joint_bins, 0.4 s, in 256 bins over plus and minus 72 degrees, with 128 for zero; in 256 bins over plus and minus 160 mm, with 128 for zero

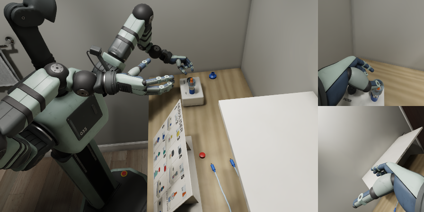R joints 145 23 94 120 64 27 84, 427 84 1379, 39 92 -2, 91 -39 -11, 81, tips 13 -10 103, 18 89 104, 3 90 105, -11 90 102. L joints 159 51 -91 118 -81 12 -3, 291 555 1006, 73 -37 -58, -45 -90 1, 17, tips 13 -19 105, 13 -61 105, 5 -36 62, -8 -34 56. Torso joints 745. Base. Camera 717 -341 1755, -42 57 -70, 87 48 -12

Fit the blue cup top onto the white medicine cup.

128 128 128 128 128 128 128 255 128 128 128 128 128 128 128 128 128 128 128 128 128 128 128 128 128 128 128 60 128 129 129 128 126 129 128 128 130 128 128 128 128 128 128 128
